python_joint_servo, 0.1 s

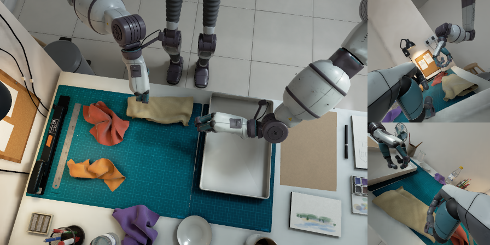R joints 29 38 -39 126 14 -78 41, 545 -113 94, 2 0 -100, 98 19 2, 0, tips 24 48 133, 28 66 135, 9 54 86. L joints 85 48 -111 82 9 45 50, 645 116 81, 7 -63 -77, -9 77 -64, 10, tips 24 -37 133, 26 -80 135, 8 -54 93. Torso joints 529. Base. Camera 924 78 1038, -29 -3 -96, -14 99 1
right.servo_j([0.498, 0.656, -0.683, 2.193, 0.243, -1.355, 0.712])
right.gripper.move(0.000)
right.move_thumb(0.024, 0.048, 0.133)
right.move_index(0.028, 0.066, 0.135)
right.move_middle(0.009, 0.054, 0.086)
left.servo_j([1.479, 0.834, -1.941, 1.425, 0.162, 0.791, 0.871])
left.gripper.move(0.010)
left.move_thumb(0.024, -0.037, 0.133)
left.move_index(0.026, -0.080, 0.135)
left.move_middle(0.008, -0.054, 0.093)
torso.move(0.529)
base.move(0.000, 0.000, 0.000)

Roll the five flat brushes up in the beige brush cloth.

right.servo_j([0.495, 0.664, -0.676, 2.192, 0.250, -1.347, 0.710])
right.move_thumb(0.025, 0.043, 0.133)
right.move_index(0.027, 0.074, 0.135)
right.move_middle(0.009, 0.054, 0.093)
left.servo_j([1.482, 0.899, -1.928, 1.588, 0.195, 0.545, 0.879])
left.gripper.move(0.014)
left.move_thumb(0.024, -0.033, 0.134)
left.move_index(0.026, -0.084, 0.135)
left.move_middle(0.008, -0.055, 0.093)
